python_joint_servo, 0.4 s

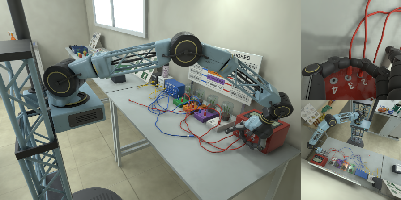R joints 35 70 0 54 18 68 -137, 798 -412 43, 2 34 -94, -7 94 34, 0, tips 0 -14 159, 30 95 176, 0 8 161, -30 95 176. Torso joints 609. Base. Camera -23 -839 659, 46 78 -43, 86 -51 0
arm.servo_j([0.605, 1.229, 0.001, 0.937, 0.320, 1.183, -2.390])
arm.gripper.move(0.000)
arm.move_thumb(0.000, -0.014, 0.159)
arm.move_index(0.030, 0.095, 0.176)
arm.move_middle(0.000, 0.008, 0.161)
arm.move_ring(-0.030, 0.095, 0.176)
torso.move(0.609)
base.move(0.000, 0.000, 0.000)

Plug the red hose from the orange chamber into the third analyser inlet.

arm.servo_j([0.600, 1.242, 0.002, 0.919, 0.320, 1.185, -2.384])
arm.move_thumb(0.000, -0.001, 0.151)
arm.move_index(0.030, 0.094, 0.176)
arm.move_middle(0.000, -0.012, 0.148)
arm.move_ring(-0.030, 0.094, 0.176)
